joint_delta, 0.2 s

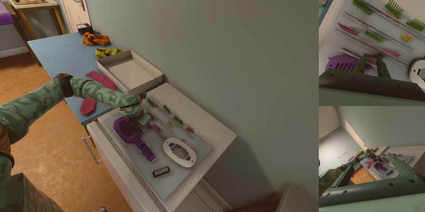R joints 21 56 20 128 -70 70 -29, 384 -195 335, 31 95 -5, 87 -30 -39, 110. L joints 77 54 -73 116 -163 113 45, 503 309 37, 35 16 -92, 41 -91 0, 29. Torso joints 275. Camera 300 -51 613, 42 53 -74, 84 -54 10

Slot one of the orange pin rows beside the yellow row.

R502501498499500500500500 L531503504510513527476492
